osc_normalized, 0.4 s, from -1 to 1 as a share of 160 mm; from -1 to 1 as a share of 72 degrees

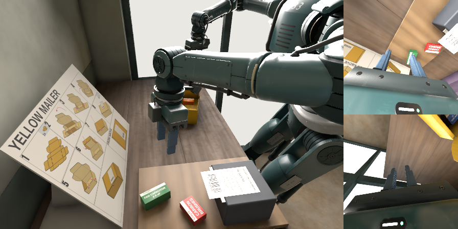R 441 -248 953, 9 -7 -99, 66 75 1, 24. L 431 381 951, 8 5 -100, -63 78 -1, 51. Base. Camera 314 782 1296, 20 -82 -53, -97 -22 -3

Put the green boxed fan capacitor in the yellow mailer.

[0.000, 0.000, 0.000, 0.000, 0.000, 0.000, 0.56, 0.026, 0.481, -0.129, -0.010, 0.018, 0.084, 0.06, 0.000, 0.000, 0.000]
